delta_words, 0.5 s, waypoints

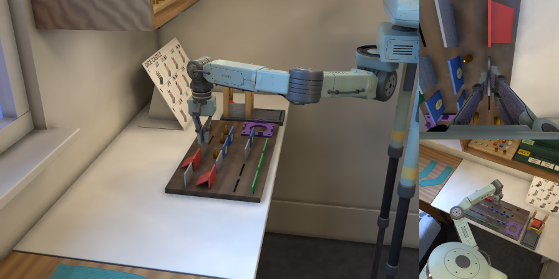R -39 694 1477, 0 100 0, -97 0 24, 4. Base. Camera 770, -1 43 90, 100 3 0

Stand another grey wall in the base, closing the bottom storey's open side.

R right 12 up 85 away 34 tipnear 1 cw 8 close 4 B500500500
